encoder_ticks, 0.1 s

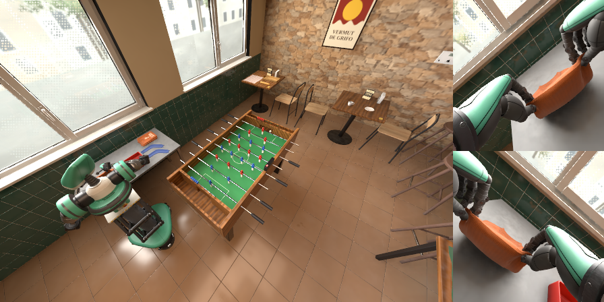R joints 48 42 -56 123 16 -71 58, 515 -63 134, 28 11 -95, 94 17 30, 3, tips 16 36 125, 22 53 126, 6 54 126, -12 47 122, -28 49 109. L joints 23 29 -29 126 12 -74 33, 506 96 133, 27 -11 -96, -94 17 -28, 2, tips 17 -34 124, 22 -51 126, 9 -51 125, -13 -47 122, -27 -49 109. Torso joints 246. Base. Camera -1169 -233 1436, 46 -48 -74, -77 -64 -6
2593,2528,1408,3446,2227,1245,2706,3,16,36,125,22,53,126,6,54,126,-12,47,122,-28,49,109,2314,2378,1722,3485,2185,1203,2426,2,17,-34,124,22,-51,126,9,-51,125,-13,-47,122,-27,-49,109,246,0,0,2048

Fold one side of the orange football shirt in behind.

2567,2543,1392,3469,2187,1254,2730,0,21,79,101,18,28,114,5,42,120,-12,47,122,-28,49,109,2269,2392,1718,3507,2155,1230,2440,0,20,-76,102,19,-26,113,5,-40,119,-13,-47,122,-27,-49,109,246,0,0,2048
